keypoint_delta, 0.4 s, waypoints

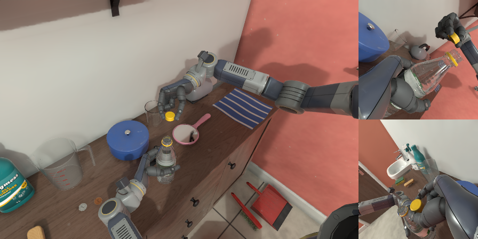R 2 457 475, -5 42 -90, -100 0 6, 14, tips 15 25 125, 15 64 125, 7 45 62, -10 43 56, -22 41 51. L 17 586 410, 93 0 37, 37 0 -93, 73, tips 15 -9 124, 21 -102 126, 4 -91 125, -12 -89 121, -27 -95 107. Camera 696, 5 70 71, 100 -7 0

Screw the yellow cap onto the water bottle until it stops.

R499500500487500501514500499t500518495i503482494m500500500r500500500l501500500 L500501524493499452536499445t500495500i500498500m500508500r500508500l500500500
